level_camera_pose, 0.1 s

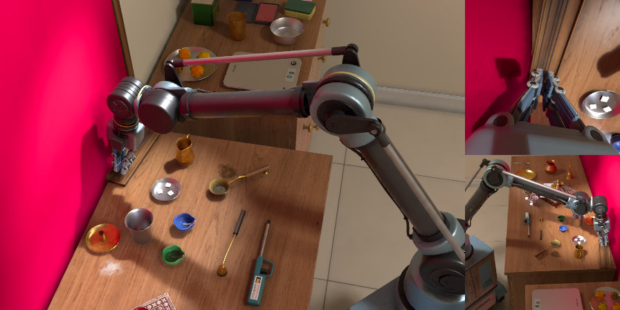R -340 1217 1092, -21 98 4, 91 21 -37, 8. Camera 2036, -3 74 67, 100 4 0
R415804523479598504591521463008

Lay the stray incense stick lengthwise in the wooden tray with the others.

R418796522479598504591521463047
